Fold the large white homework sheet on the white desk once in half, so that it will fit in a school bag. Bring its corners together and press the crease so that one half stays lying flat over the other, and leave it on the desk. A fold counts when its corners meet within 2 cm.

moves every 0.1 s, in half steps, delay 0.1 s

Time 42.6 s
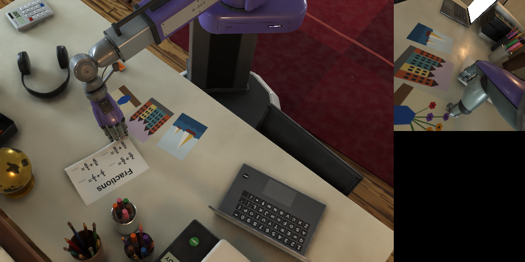C559 R450807440499599516556514418070t515505622i521590623m504590623r488590619l472591604e451749467

R500524500
R500518500
R499518502
hold
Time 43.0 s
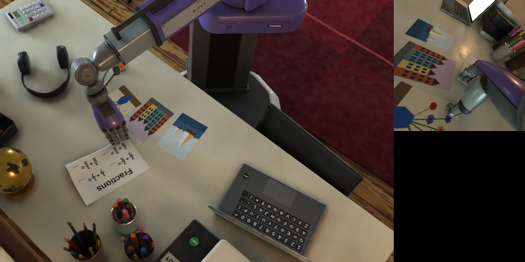C559 R450811440500599515556512418069t515505622i521590623m504589622r488590619l472591604e451753467

R499516502
Rm499502502
hold
R499510502
R499492502m499503503
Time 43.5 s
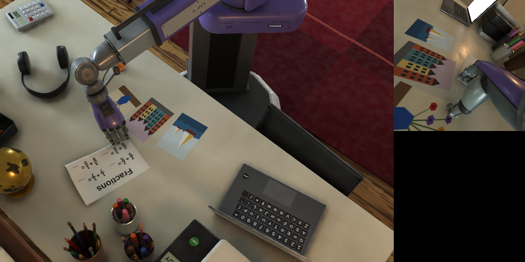C559 R450811440501599513556511418069t515505622i521590623m504589622r488590619l472591604e451753468

R499468502
R498440504500500504500m500502501
R498424508491498509500m501499499
R498422508486498509500
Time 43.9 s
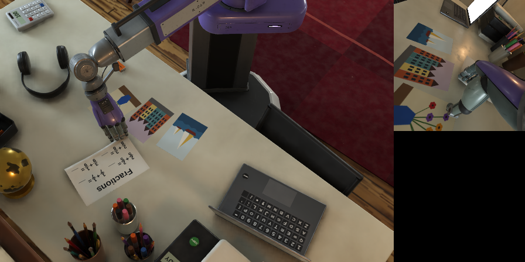C559 R450805440499599514556512418071t515505622i521590623m503592624r488590619l472591604e451747468

R498420508486498509500
R497420510486498509500
R497426510486498509500
R499454506
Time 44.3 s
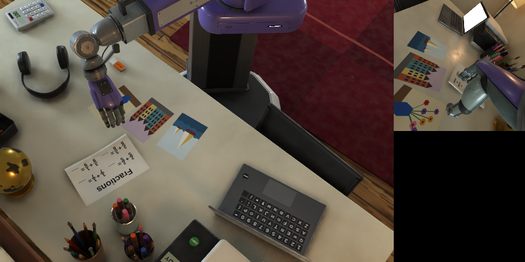C559 R449788442492600504557508418070t515505622i521590623m504590623r488590619l472591604e455734475

hold
R500498500
hold
hold
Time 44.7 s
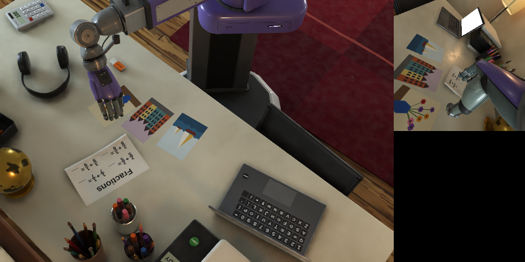C559 R448782443490599501557507418070t515505622i521590623m504590623r488590619l472591604e456729477

hold
hold
hold
hold
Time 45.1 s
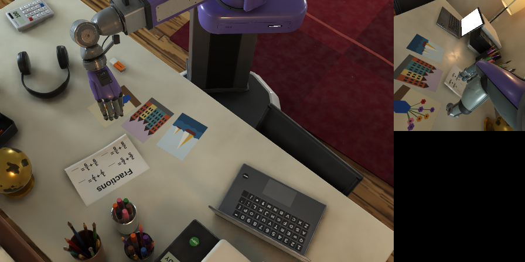C559 R448782443490599501557507418070t515505622i521590623m504590623r488590619l472591604e456729477

hold
hold
hold
hold
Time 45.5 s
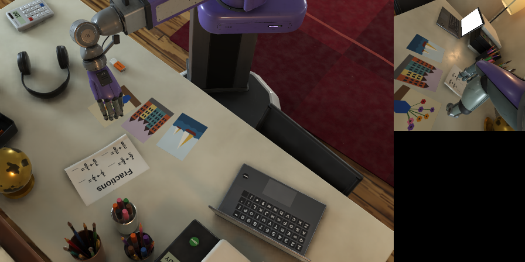C559 R448782443490599501557507418070t515505622i521590623m504590623r488590619l472591604e456729477

done
